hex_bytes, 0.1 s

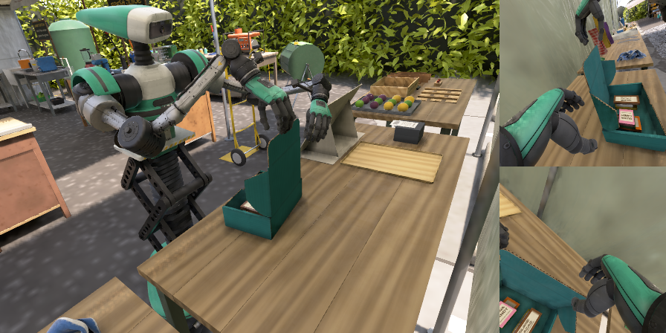R 48 270 744, 2 100 -2, 86 -3 -52, 43, tips 15 18 124, 21 76 125, 4 77 125, -13 76 122, -27 78 109. L 172 393 956, -34 91 -25, -2 26 97, 72, tips 15 -4 124, 21 -90 125, 4 -90 125, -13 -91 121, -27 -92 108. Base. Camera 618, -4 46 89, 100 9 0

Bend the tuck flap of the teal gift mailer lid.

8007F48437DE7FE8019E28018338018007C78008007C78008007CD8008017D8800800800800800800800410800800800800800800800800800800800800800800800800800800
